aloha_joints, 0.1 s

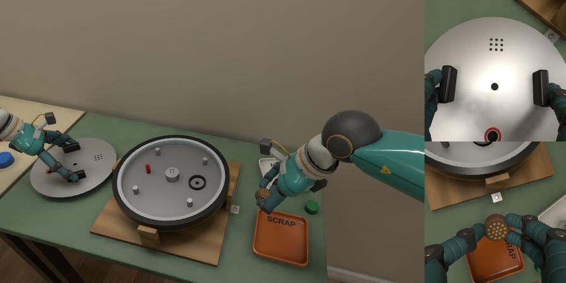R joints 95 115 -56 133 -66 63 -110, 414 -280 927, 24 31 -92, 89 -46 8, 21, tips 0 -19 144, 12 19 146, -12 19 146. L joints 68 69 -23 103 -91 78 -111, 567 216 844, 24 -47 -85, -89 -46 1, 122, tips 0 70 146, 12 -69 147, -12 -70 147. Torso joints 356. Camera 85 -161 1375, 73 -1 -68, 2 -100 3
[1.183, 1.197, -0.400, 1.792, -1.588, 1.367, -1.943, 0.97, 0.000, 0.070, 0.146, 0.012, -0.069, 0.147, -0.012, -0.070, 0.147, 1.650, 2.011, -0.969, 2.315, -1.152, 1.093, -1.922, 0.17, 0.000, -0.019, 0.144, 0.012, 0.019, 0.146, -0.012, 0.019, 0.146, 0.356]

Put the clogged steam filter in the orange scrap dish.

[1.186, 1.198, -0.399, 1.793, -1.588, 1.369, -1.941, 0.85, 0.000, 0.029, 0.149, 0.012, -0.036, 0.151, -0.012, -0.035, 0.152, 1.580, 2.207, -1.167, 2.347, -1.051, 0.814, -2.109, 0.05, 0.000, -0.001, 0.137, 0.012, 0.005, 0.141, -0.012, 0.003, 0.141, 0.355]
